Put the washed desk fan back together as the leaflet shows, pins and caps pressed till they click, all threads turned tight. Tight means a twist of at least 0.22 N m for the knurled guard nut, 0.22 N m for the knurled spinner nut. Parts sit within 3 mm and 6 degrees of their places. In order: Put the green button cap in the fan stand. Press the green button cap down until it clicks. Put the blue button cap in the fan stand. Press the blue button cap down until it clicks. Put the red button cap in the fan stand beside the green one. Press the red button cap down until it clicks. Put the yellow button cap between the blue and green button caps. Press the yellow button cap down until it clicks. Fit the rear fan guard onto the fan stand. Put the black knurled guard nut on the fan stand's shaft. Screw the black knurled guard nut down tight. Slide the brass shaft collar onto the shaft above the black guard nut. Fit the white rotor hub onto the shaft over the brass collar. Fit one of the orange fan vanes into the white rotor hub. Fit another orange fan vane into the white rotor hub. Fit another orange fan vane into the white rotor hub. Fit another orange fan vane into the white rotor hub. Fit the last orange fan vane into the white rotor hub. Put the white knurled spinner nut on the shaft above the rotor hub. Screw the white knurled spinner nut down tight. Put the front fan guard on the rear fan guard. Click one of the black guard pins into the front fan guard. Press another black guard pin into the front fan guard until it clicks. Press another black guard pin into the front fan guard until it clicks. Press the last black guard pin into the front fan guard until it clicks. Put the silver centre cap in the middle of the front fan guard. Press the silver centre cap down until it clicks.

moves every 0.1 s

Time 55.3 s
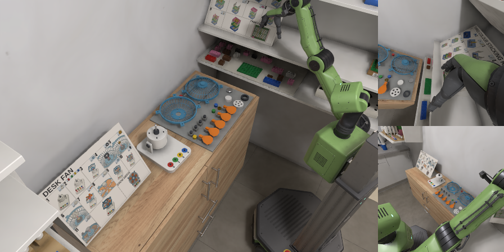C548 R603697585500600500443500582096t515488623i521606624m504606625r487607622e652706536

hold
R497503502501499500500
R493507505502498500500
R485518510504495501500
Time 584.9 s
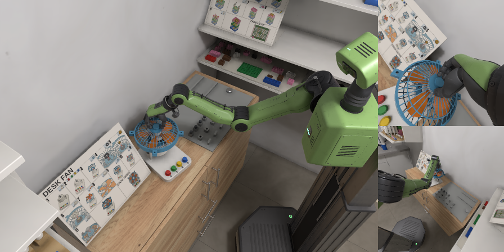C548 R468754485499600502402498518035t515522625i524572625m506571625r490541564e559736476

R500499500
R500498500
hold
R501495500i499500500r500500501
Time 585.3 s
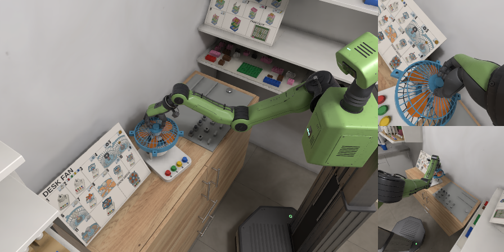C548 R468754485499600502402499518035t515522625i524572625m506571625r490541564e559736476

R501489500r500500502
R507481501500501500500
R517475503499504500500
R528480511497509500500
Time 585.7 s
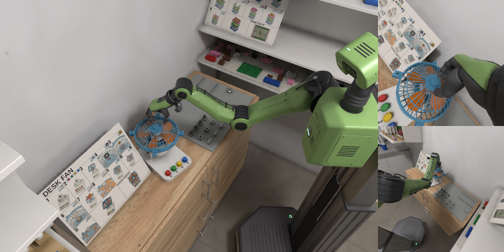C548 R472745486498600501402498522035t515522625i524572625m506571625r490540566e559736477

R536495522496516499500
R540513531495521499500
R539527537494525500500
R539535539495526501500
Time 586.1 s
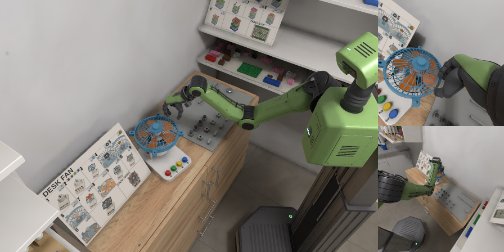C548 R487750496498600494412501547035t515522625i524572625m506571625r490541566e569745486

R541536539496526501500
R540539536497524502500
R537544531498520503500
R530549524499513503500
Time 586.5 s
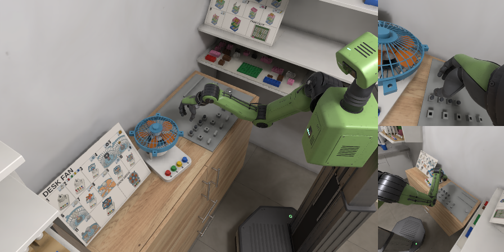C548 R504770512491599491435501576035t515522625i524572625m506571625r490541566e589754497

R520552515499506502500
R512545508
R506532503500499500500
R502517501
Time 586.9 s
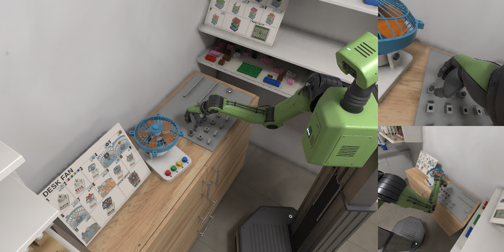C548 R509786515489599491436500577035t515522625i524572625m506571625r490541566e601758499

hold
R500501500
hold
hold
R498504498500498500500t500503499m500499500
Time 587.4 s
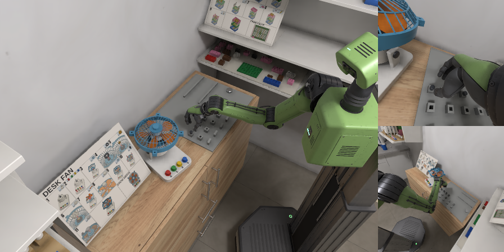C548 R509787515489599491436500577035t515522625i524572625m506571625r490541566e602759498

R496508496500497500500t500507499i500498500m500497499r500500499
R496513496500497500500t500503500i500497500m500497500r500499500
R498515498500497500500t500502500i500499500m500498500
R500516499500498500500t500507498i500496499m500496499r500500498
